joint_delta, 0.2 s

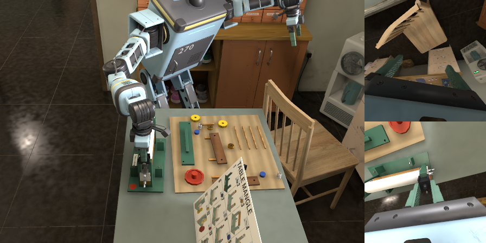R joints 111 61 -73 51 -100 99 -60, 540 -613 187, 0 0 -100, 76 -64 0, 27. L joints 132 73 -81 121 -92 103 -109, 443 385 311, 31 15 -94, -42 91 1, 110. Torso joints 423. Base. Camera 1301 -1105 1128, -57 50 -65, 64 77 4

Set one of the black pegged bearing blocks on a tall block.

R489501500502502490501473
